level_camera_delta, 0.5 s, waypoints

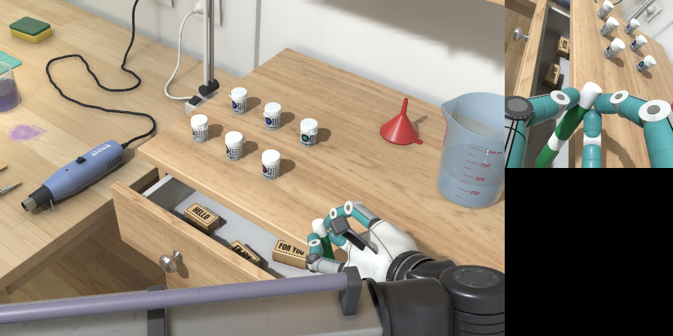R 103 579 530, -47 41 78, 83 -9 55, 13, tips 0 -18 146, 9 9 143, -8 9 143. Camera 650, 0 66 75, 100 -1 0

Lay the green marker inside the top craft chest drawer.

R500555500502500501487t500511495i496493496m503493497
